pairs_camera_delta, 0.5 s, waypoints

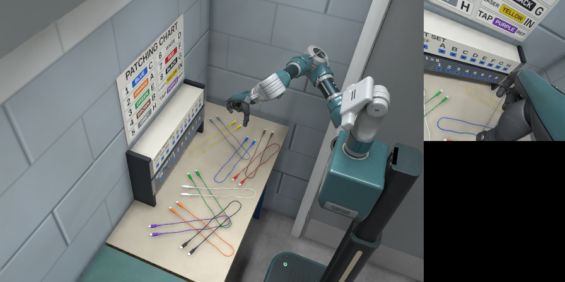R 96 -90 1477, -13 74 67, -69 -55 47, 42, tips 15 4 126, 16 79 111, 6 43 74, -10 40 66, -21 39 60. Base. Camera 1345, 4 -69 -72

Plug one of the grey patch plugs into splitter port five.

position x=-6 y=-16 z=+114 rotation rx=-3.1 ry=+12.7 rz=+22.5 grip=-19 thumb thumb_x=+1 thumb_y=+14 thumb_z=-19 index index_x=+2 index_y=-14 index_z=-4 middle middle_x=+0 middle_y=+1 middle_z=+0 little little_x=+0 little_y=+0 little_z=+0 | base forward=+0 left=+0 turn_left=+0.0
